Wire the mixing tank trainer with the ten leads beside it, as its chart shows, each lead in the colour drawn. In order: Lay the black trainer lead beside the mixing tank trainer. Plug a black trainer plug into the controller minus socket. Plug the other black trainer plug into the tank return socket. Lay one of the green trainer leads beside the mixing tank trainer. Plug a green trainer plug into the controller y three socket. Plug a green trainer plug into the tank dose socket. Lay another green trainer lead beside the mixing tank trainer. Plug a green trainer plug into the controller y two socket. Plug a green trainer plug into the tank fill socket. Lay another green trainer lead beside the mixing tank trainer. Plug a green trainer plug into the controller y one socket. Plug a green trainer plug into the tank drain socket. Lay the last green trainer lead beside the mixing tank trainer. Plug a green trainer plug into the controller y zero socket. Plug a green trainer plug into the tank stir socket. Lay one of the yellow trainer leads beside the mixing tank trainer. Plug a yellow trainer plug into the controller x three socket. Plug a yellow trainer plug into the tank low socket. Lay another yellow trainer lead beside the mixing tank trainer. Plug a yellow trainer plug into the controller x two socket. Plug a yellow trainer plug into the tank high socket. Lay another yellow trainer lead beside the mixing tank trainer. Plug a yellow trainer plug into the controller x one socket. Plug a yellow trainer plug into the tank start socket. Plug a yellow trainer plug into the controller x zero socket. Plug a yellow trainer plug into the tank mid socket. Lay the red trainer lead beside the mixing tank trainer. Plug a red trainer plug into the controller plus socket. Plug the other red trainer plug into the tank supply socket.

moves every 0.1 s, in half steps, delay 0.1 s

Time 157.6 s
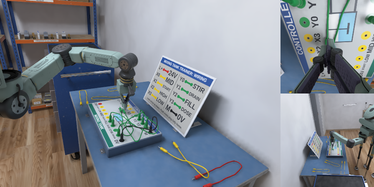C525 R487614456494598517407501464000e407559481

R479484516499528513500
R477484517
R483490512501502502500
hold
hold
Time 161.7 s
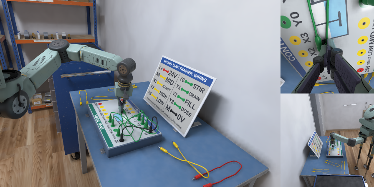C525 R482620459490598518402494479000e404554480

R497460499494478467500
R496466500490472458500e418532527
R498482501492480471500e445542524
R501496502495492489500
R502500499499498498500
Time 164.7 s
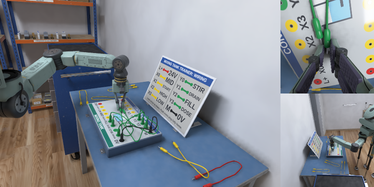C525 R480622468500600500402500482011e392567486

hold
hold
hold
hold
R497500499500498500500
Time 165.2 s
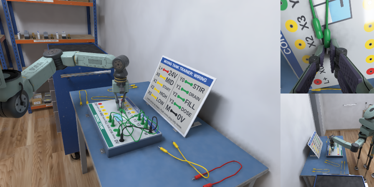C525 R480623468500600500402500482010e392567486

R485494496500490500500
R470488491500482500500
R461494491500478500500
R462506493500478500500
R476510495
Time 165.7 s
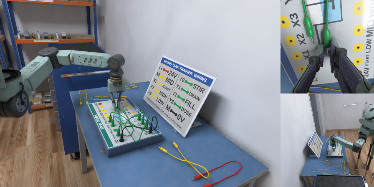C525 R474621466500600500405500470010e387566486

R490504498498496501514
hold
hold
hold
hold
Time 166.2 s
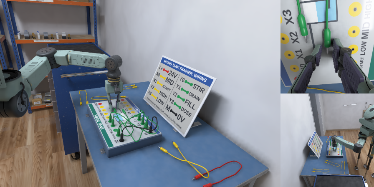C525 R472622466500600500406500466025e383566486

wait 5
R501502502
hold
hold
hold
R500488500
R500468500
R500436500
R501408502
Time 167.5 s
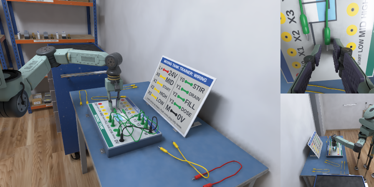C525 R472618466500600500406500466025e384565486

R500384500
R502376499
R502382499
R500394500
R500422500
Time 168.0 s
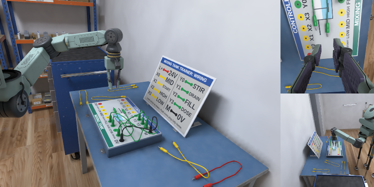C525 R472588466500600500406500466025e385551482

R500452500
R501480502
R501494502
R500500500
hold
B499500500
B492498500
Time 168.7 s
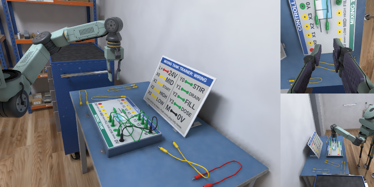C525 R472579466500600500406500466025e387546479

B478495500
B462491500
B451488500
B446487500
B447488499
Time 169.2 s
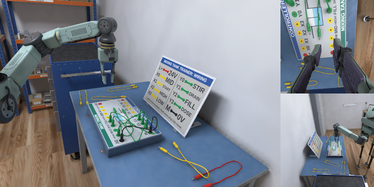C525 R464579454500600500406500466025e379546467

B452489499
B462491500
B478495500
hold
hold
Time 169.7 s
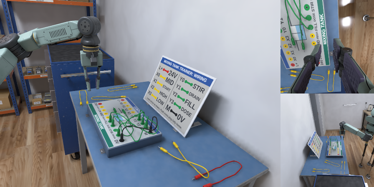C525 R452578433500600500406500466025e368546447

hold
hold
hold
hold
R510508507
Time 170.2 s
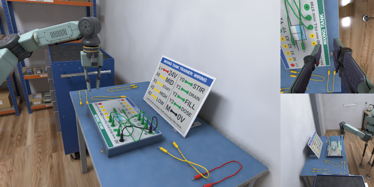C525 R453579434500600500406500466025e368546448

R522516515501500502500
R544530526506498504500
R562544536510494507500
R578556544513492510500
R585562550516492512500
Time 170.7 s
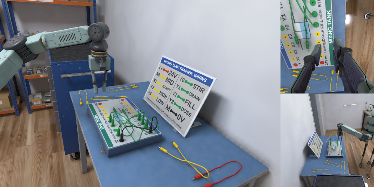C525 R461585439497600503407498465025e376548447

R588566551518492512500
R585568550517494510500
R577570545517494508500
R559564535513496505500
R537552521
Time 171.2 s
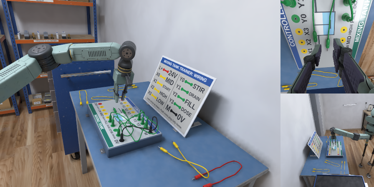C525 R482602453485598515410492458025e402554441

R517536510
R504518505
hold
R500500500
hold
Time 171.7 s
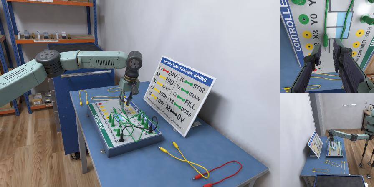C525 R487610456484597518410493457025e407559440

hold
hold
hold
R501500502
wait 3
R500510500
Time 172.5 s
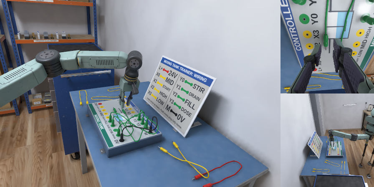C525 R487610456484597518410493457025e407559440

R499524498497500499500
R500542500
R500550500497500499500
R500544500
R500530500
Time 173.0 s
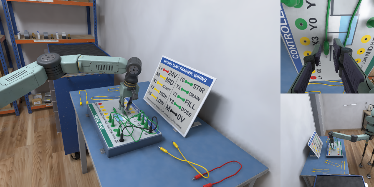C525 R487619456485597516410493457025e407562442

R502514499
R502504499500500500475
hold
hold
R502502499499500498500
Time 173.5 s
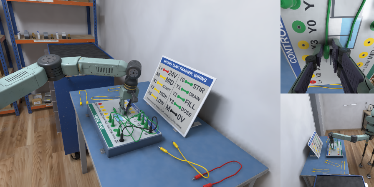C525 R487621456484597516410492457016e407564442

R500502500
R500502500
hold
hold
hold
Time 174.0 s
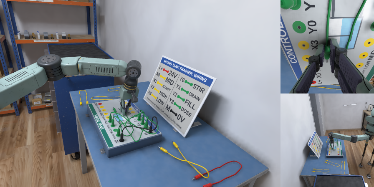C525 R488622456485598516410493457011e406564442

hold
R500500500
R500486500
R500470500501498497500
R499458498501488482500
R498460496503478466500
R497464499501470454500
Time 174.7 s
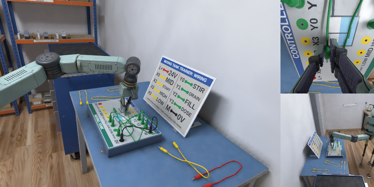C525 R488618455487598516410495456011e404562443

R498470496498466446500
R498474496495464443500
R500474496491464445500
R502474495487466445500
R501476493484470444500
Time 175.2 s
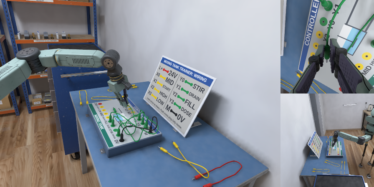C525 R487609454526595518434531432011e379560451

R501478493480470443500
R503478492477472442500e422566517
R507480490473474444500
R509486492471478445500
R509498492467480445500
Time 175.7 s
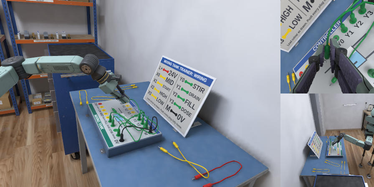C525 R488602452568571517479541411011e358573456

R511512491465482445500
R512524493463486446500
R515532495464490448500
R525540498466494454500
R535544500474496466500
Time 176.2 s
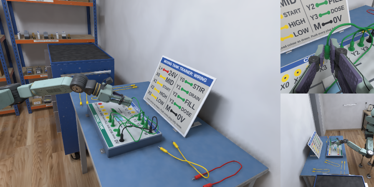C525 R491605450593535512508514401011e347609452

R536540502485498480500
R529530502
R518518501
hold
hold
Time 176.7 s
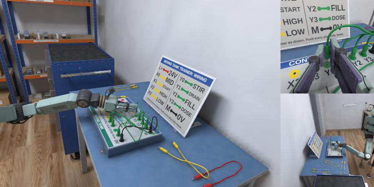C525 R499613451597520510511500401011e352627445

hold
R500502500499500498500
R498504501498500496500
R498508501
R500508500
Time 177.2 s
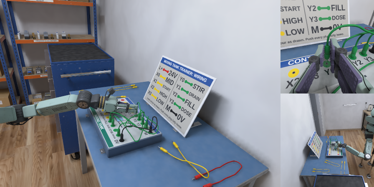C525 R499614451598519510511499401011e352628444

R500512500
R500514500
hold
hold
hold
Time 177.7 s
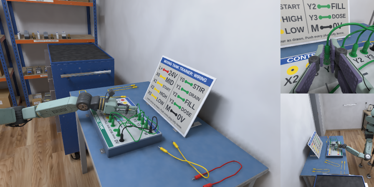C525 R499616451598518510511499401011e352630443

R503516501500500504500
R503526501499500507500
R503532501
R503532501499500507500e499496503
R503530501
hold
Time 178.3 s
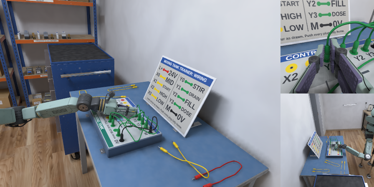C525 R499619451597520510510499401011e351630444

hold
R500510500499500503500
R500500500499500498500
R500496500
R500496500500500500514
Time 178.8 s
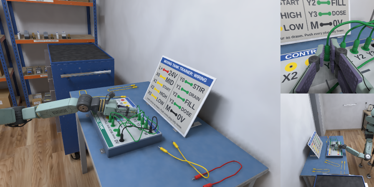C525 R499619451598519510510499401011e351631443

hold
hold
hold
hold
hold
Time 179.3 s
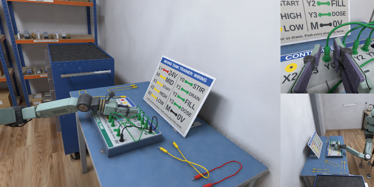C525 R499619451598519510510499401025e351630443

R496500500
R484498498
R469492498501500502500
R454478499506500515500
R445468500515500528500e462408538
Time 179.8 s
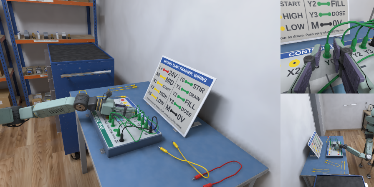C525 R494618451597520510511500401025e348630443

R457464501522502545500
R473466503527506556500
R486466504527510562500
R487462506528512564500
R490464507526514563500
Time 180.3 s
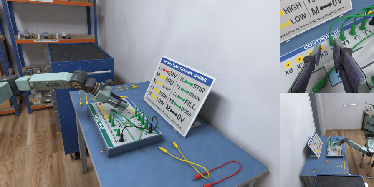C525 R485609451580559514500524403025e347594455

R490466507521516563500
R486472508517520563500
R482476510515522563500
R480486513511524565500
R480496513508524564500
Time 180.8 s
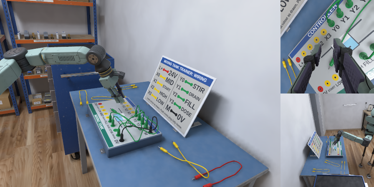C525 R481601453538591517467530411025e367561453

R479508516504526564500
R479514516501526563500
R480524515499524557500
R480532513498520551500
R485540511497512534500
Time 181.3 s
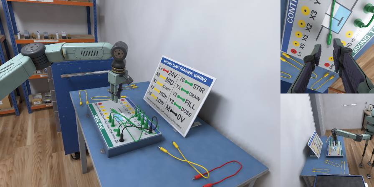C525 R476603457489598513437504422025e391553446

R490540507
R495526504
R499510503502500499500
hold
hold
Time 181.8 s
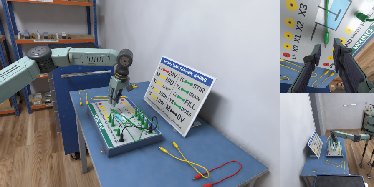C525 R474610458479597513434496425025e397556445

R501512497498502496500
R503526497496506495500
R503544497492508492500
R504552494492510491500
R503546497
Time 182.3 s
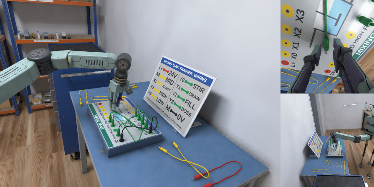C525 R475617457484598511431497428025e395559447

R501532497
R500516500
R500504500500500500475
hold
hold
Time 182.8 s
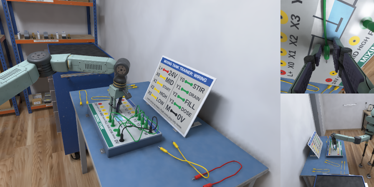C525 R475622457486599510429497429024e393563448

hold
R501504502
hold
hold
hold
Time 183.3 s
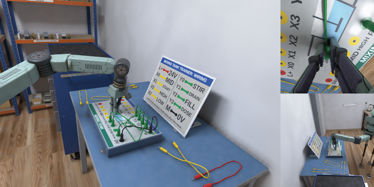C525 R475622457486599510429497429011e393563448

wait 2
R501502502
R501488502
R500470500498500496500
R494440496497494484500
R486422493495488469500
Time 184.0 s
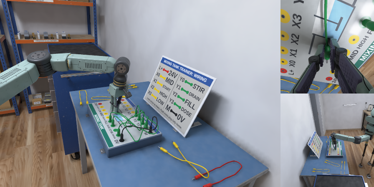C525 R475619457487599509429497429011e393562448

R472426482491482454500
R460442469486480443500e354514531
R453454462482478440500
R450462456479478442500
R450468452474480441500
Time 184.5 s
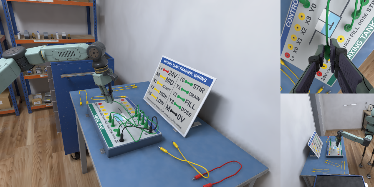C525 R468603452522597504442517420011e362561453

R453472448472482440500
R465482441470484441500
R483496436470486441500
R505514437469488444500
R524528439466490443500
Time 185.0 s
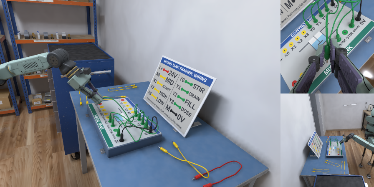C525 R458597436573568493471521407011e328585449

R538538446463492442500
R545544454465494445500
R556550458471496458500
R561556460481498471500
R550548474492500486500
